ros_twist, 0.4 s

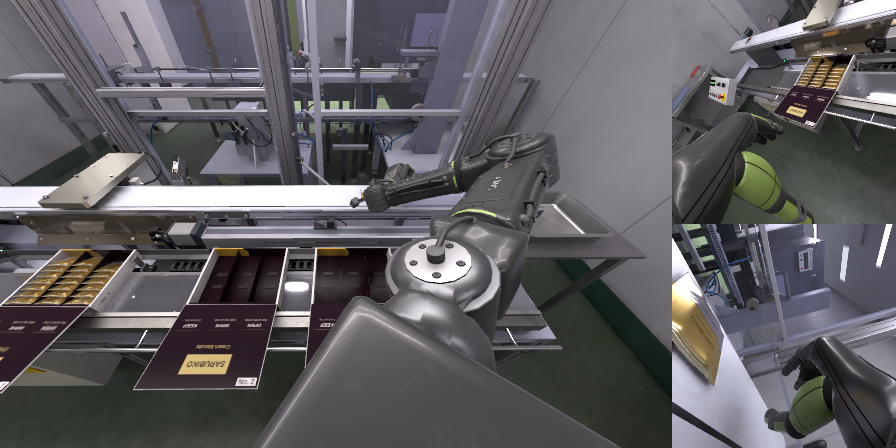R 225 -723 179, -38 -70 -61, 49 -71 51, 29, tips 14 16 124, 15 77 125, 7 43 74, -10 40 66, -22 39 60. L 450 252 360, 0 0 -100, -100 0 0, 96, tips 15 12 123, 21 -106 124, 4 -106 125, -13 -107 122, -28 -104 102. Base. Head -56 45. Camera 67 -69 622, 40 -58 -71, -83 -56 0

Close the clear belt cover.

right_twist: {linear: {x: 0.026, y: 0.019, z: -0.001}, angular: {x: 0.00, y: 0.00, z: 0.00}}
right_gripper: {position: 0.035}
right_thumb: {thumb_x: 0.002, thumb_y: -0.011, thumb_z: 0.001}
right_index: {index_x: 0.000, index_y: 0.007, index_z: 0.000}
right_middle: {middle_x: 0.000, middle_y: 0.000, middle_z: 0.000}
right_ring: {ring_x: 0.000, ring_y: 0.000, ring_z: 0.000}
right_little: {little_x: 0.000, little_y: 0.000, little_z: 0.000}
left_twist: {linear: {x: -0.001, y: 0.000, z: 0.000}, angular: {x: 0.00, y: 0.00, z: 0.00}}
left_gripper: {position: 0.096}
left_thumb: {thumb_x: 0.000, thumb_y: 0.000, thumb_z: 0.000}
left_index: {index_x: 0.000, index_y: 0.000, index_z: 0.000}
left_middle: {middle_x: 0.000, middle_y: 0.000, middle_z: 0.000}
left_ring: {ring_x: 0.000, ring_y: 0.000, ring_z: 0.000}
left_little: {little_x: 0.000, little_y: 0.000, little_z: 0.000}
cmd_vel: {linear: {x: 0.000, y: 0.000}, angular: {z: 0.000}}
head: {pan: 0.00, tilt: 0.00}
